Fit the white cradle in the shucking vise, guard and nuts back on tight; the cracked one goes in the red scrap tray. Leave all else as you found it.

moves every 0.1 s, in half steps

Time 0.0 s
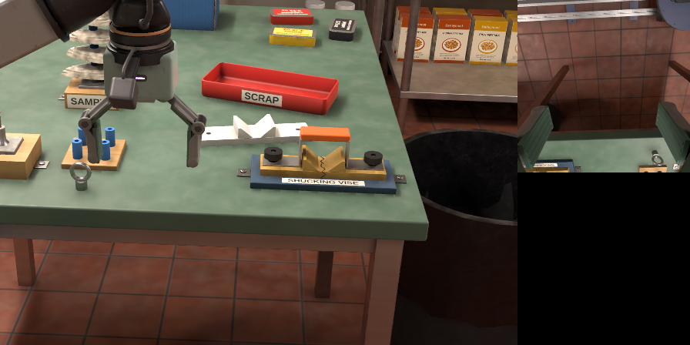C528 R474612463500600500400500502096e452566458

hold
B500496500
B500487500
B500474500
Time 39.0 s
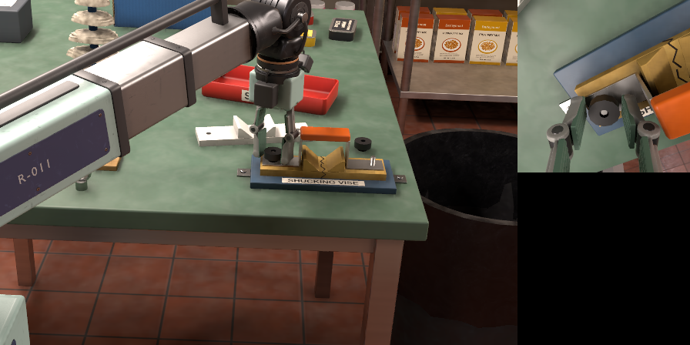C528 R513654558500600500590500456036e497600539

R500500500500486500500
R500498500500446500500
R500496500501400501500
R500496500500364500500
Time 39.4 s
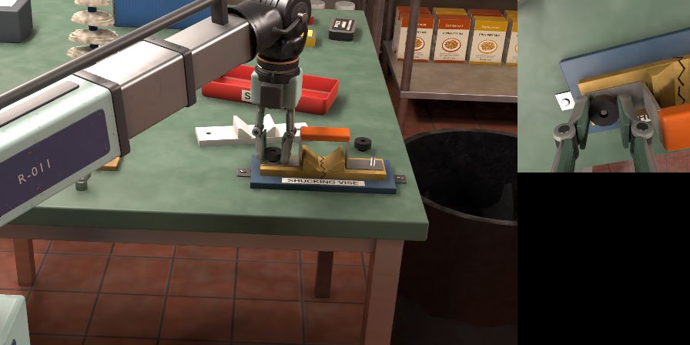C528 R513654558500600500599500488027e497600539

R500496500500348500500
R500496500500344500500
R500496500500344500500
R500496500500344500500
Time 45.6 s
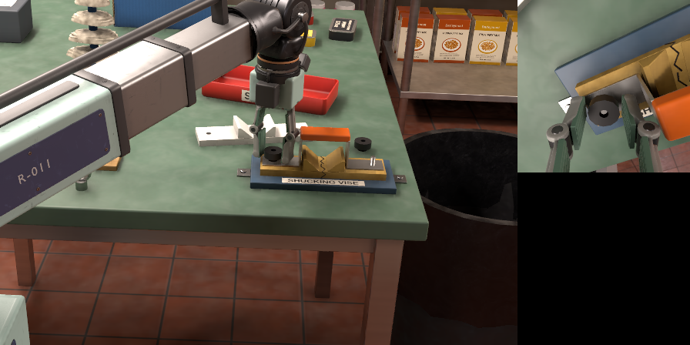C528 R513654558500600500591500458036e497600539

hold
hold
hold
R500500500500496500464
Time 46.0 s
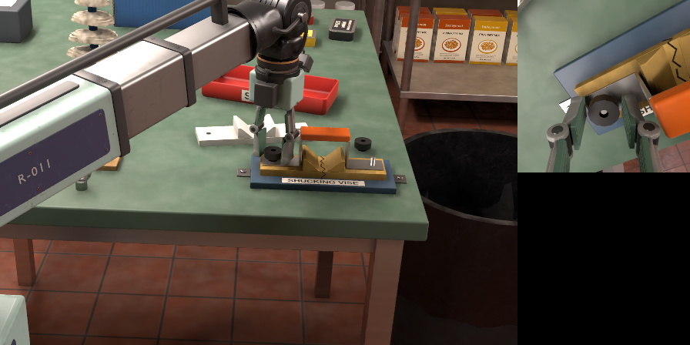C528 R513654558500600500590500456036e497600539

R500498500500486500500
R500496500500446500500
R500494500500400500500
R500494500500364500500
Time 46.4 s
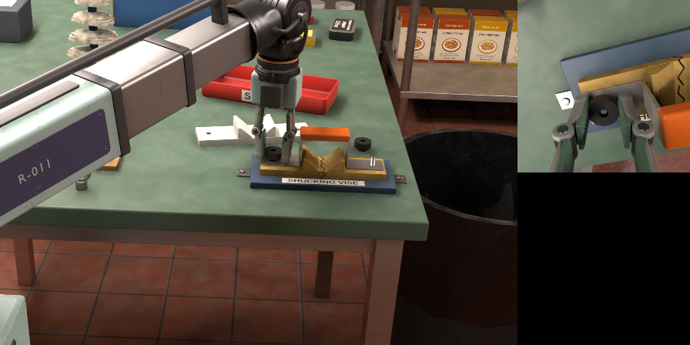C528 R513654558500600500599500489029e497600539

R500494500500350500500
R500494500500344500500
R500494500500344500500
R501494501500342500500
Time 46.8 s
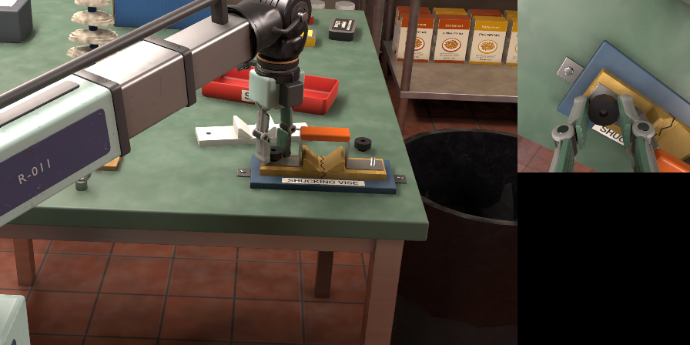C528 R513654558500600500572500569029e497600539

R501494501500344500500
R501494501500342500500
R501494501500344500500
R501494501500342500500
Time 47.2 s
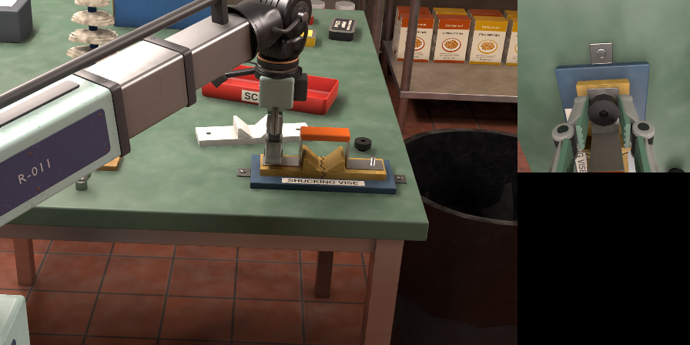C528 R513654558500600500491500600029e497600539

R501494501500344500500
R501494501500342500500
R501494501500344500500
R501494501500342500500
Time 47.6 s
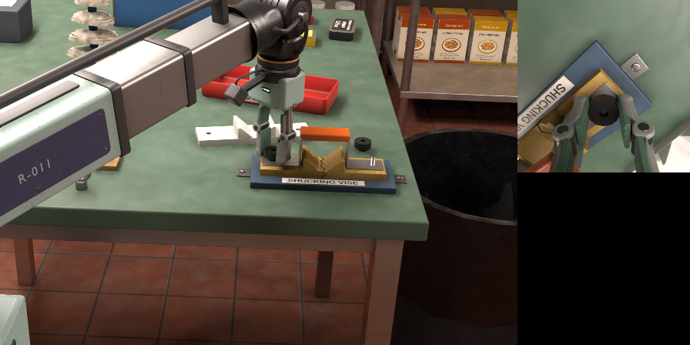C528 R513654558500600500417500556029e497600539

R500494503500344500500
R500494503500344500500
R500494503501344499500
R500494503501342499500
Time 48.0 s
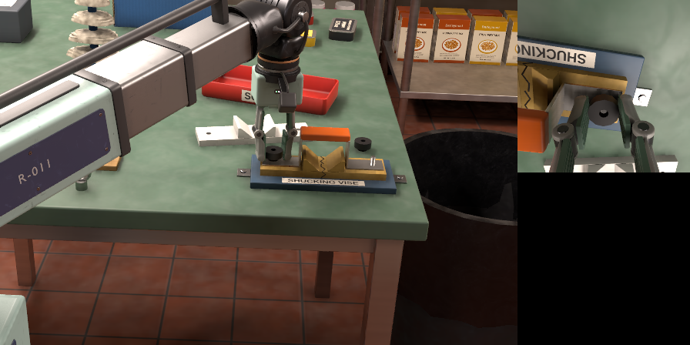C528 R513654558500600500404500471029e497600539

R500494503500342500500
R500494503500342500500
R500494503500344500500
R500494503500344500500
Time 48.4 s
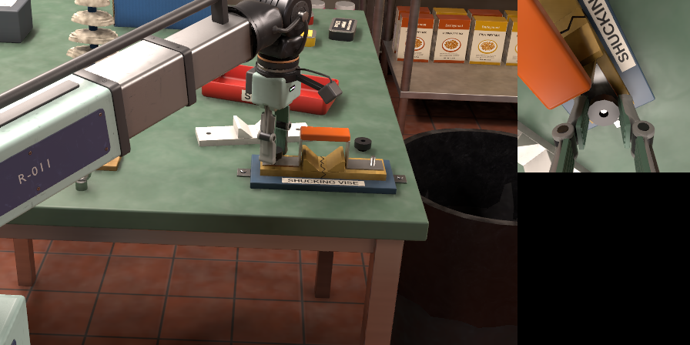C528 R513653558500600500463500407029e497600539

R500494503500344500500
R500494503500342500500
R499494501500350500500
R499494501500392500500
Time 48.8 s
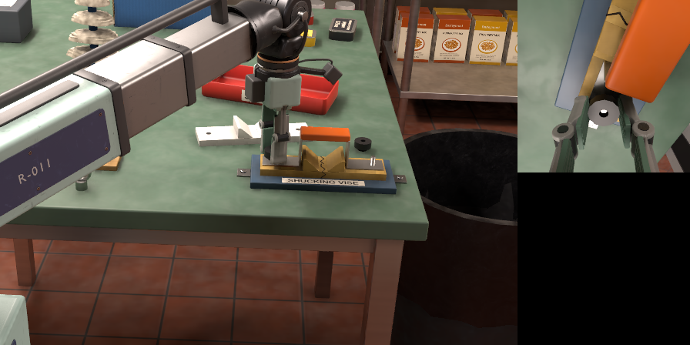C528 R513653558500600500547500412029e497600539

R499494501500440500500
hold
hold
hold
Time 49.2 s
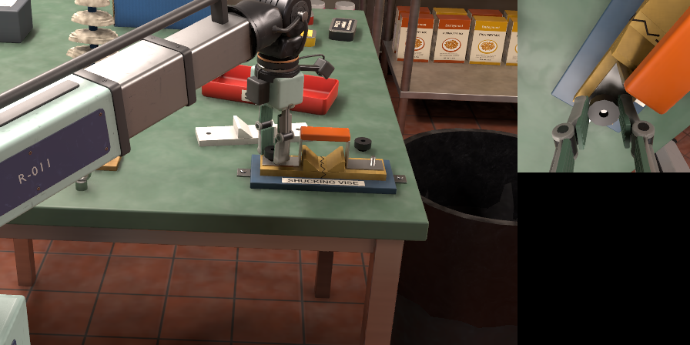C528 R513653558500600500561500421029e497600539

hold
R500496500500504500510
R500498500500514500507
R499498501500556500500
R499500501500602500500
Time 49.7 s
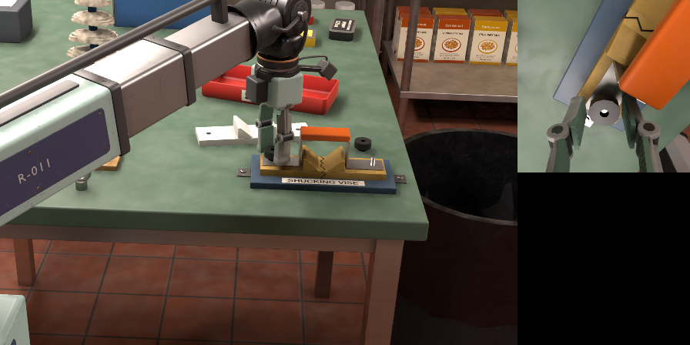C528 R513653558500600500548500412036e497600539

R500500500500636500500
R500502500500650500500
R500500500500654500500
R500500500500656500500
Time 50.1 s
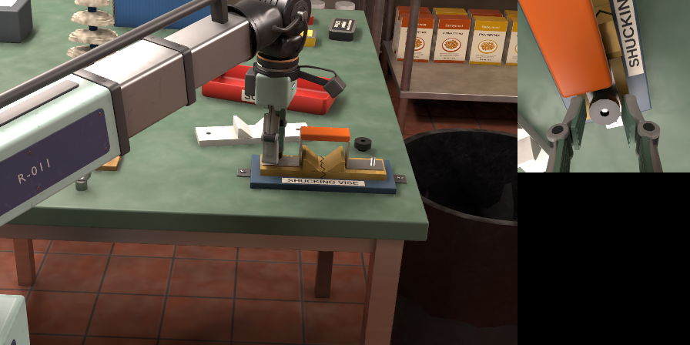C528 R513653558500600500467500406036e497600539

R500500500500656500500
R500500500500658500500
R500500500500658500500
R500500500500658500500
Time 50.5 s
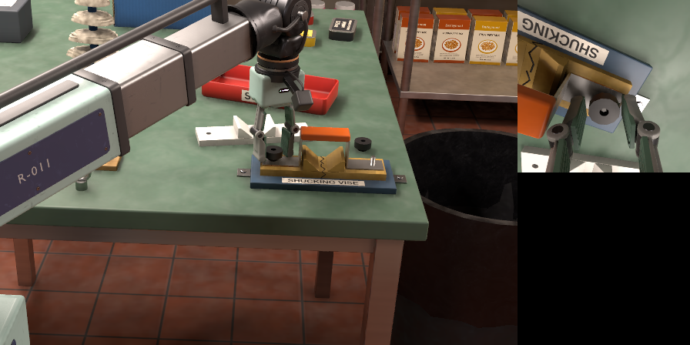C528 R513653558500600500405500467036e497600539

R500500500500656500500
R500500500500656500500
R500500500500656500500
R500500500500656500500
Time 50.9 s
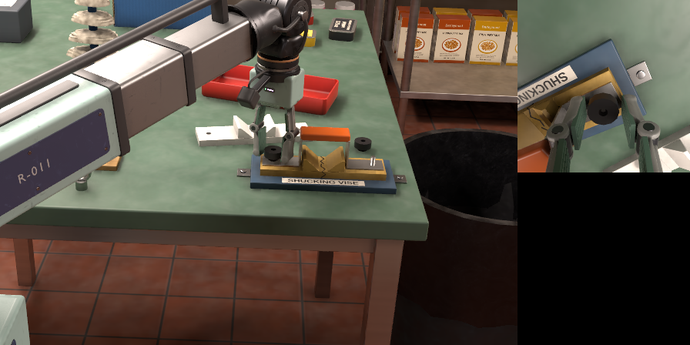C528 R513653558500600500415500553036e497600539

R500500500500656500500
R500500500500656500500
R500500500500658500500
R500500500500658500500
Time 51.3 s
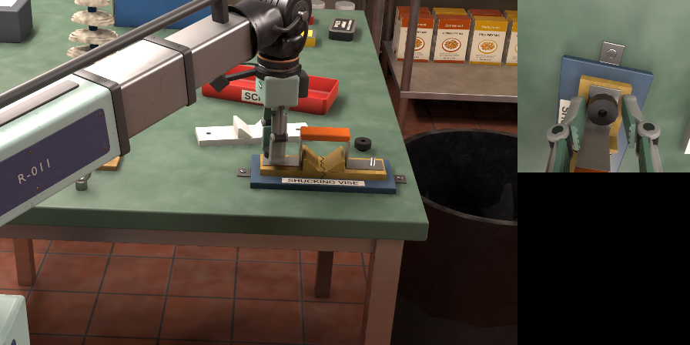C528 R513653558500600500488500599036e497600539

R500500500500656500500
R500500500500656500500
R500500500500656500500
R500500500500658500500
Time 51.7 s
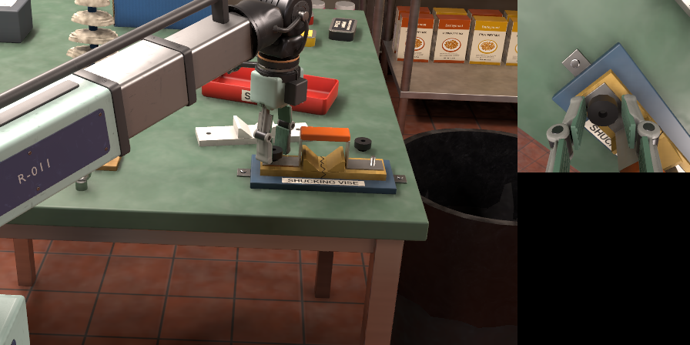C528 R513653558500600500570500572036e498600539

R500500500500658500500
R500500500500656500500
R500500500500656500500
R500500500500648500500
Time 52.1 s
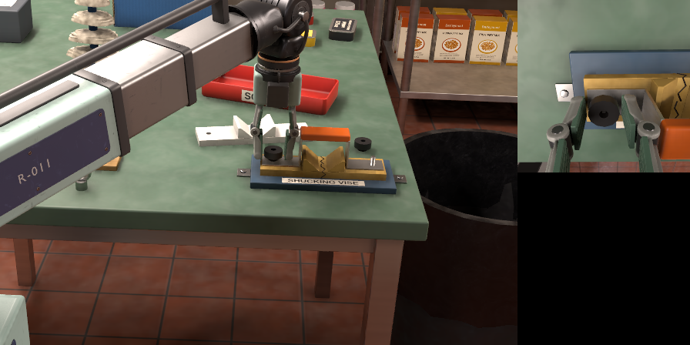C528 R513653558500600500600500491036e498600539

R500500500500608500500
hold
hold
hold
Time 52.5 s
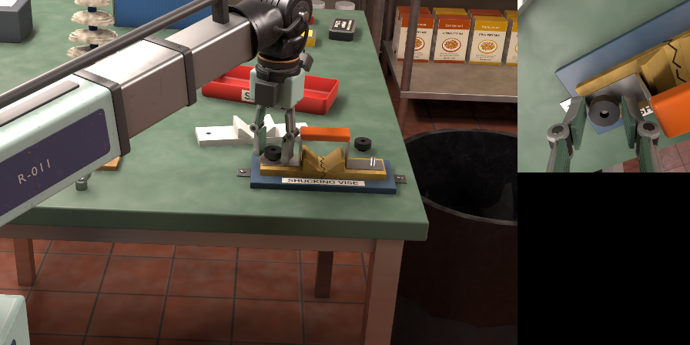C528 R513653558500600500590500456036e498600539

hold
hold
R500500500500498500464
R500500500500488500500
R500498500500446500500
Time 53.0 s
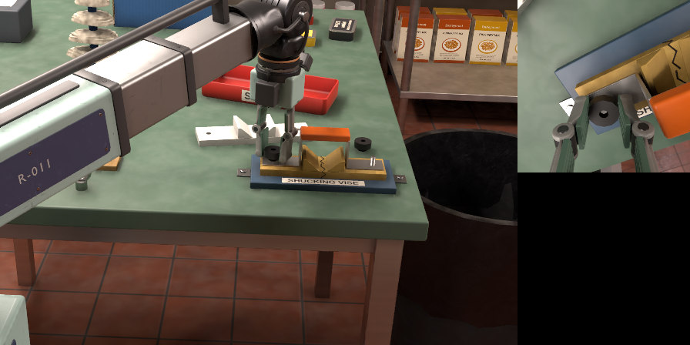C528 R513653558500600500591500459028e498600539

R500496500500400500500
R500494500500364500500
R500494500500350500500
R500494500501344499500
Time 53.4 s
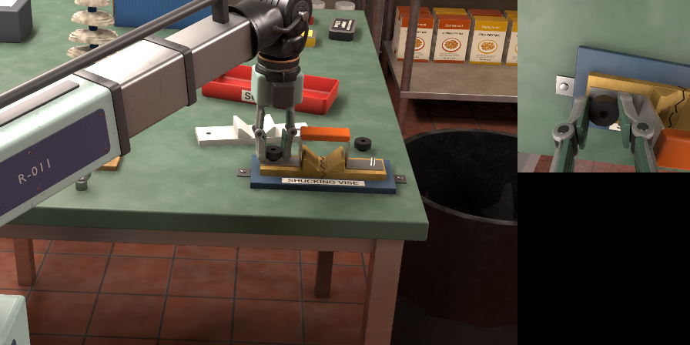C528 R513653558500600500595500531028e498600539

R500494500501344499500
R500494500501342499500
R500494500501342499500
R501494499500342500500
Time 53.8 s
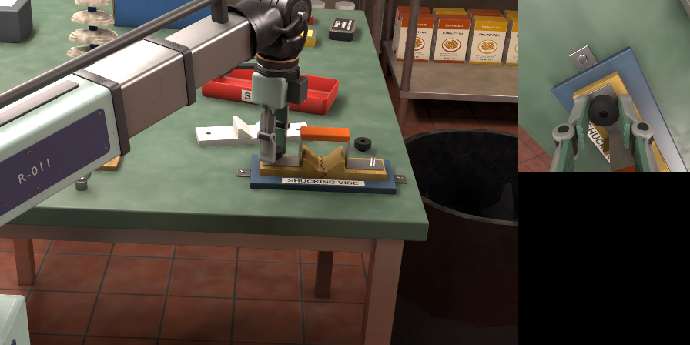C528 R513653558500600500535500594028e497600539

R503494500500344500500
R501494501501344499500
R501494501501344499500
R501494501501342499500
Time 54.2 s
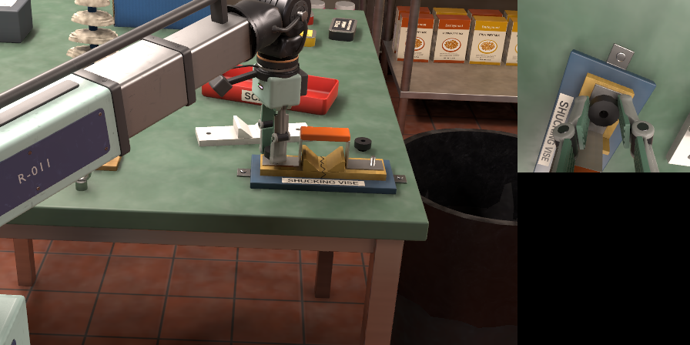C528 R513653558500600500449500586028e497600539

R501494501500342500500
R501494501500342500500
R501494501500344500500
R501494501501344501500
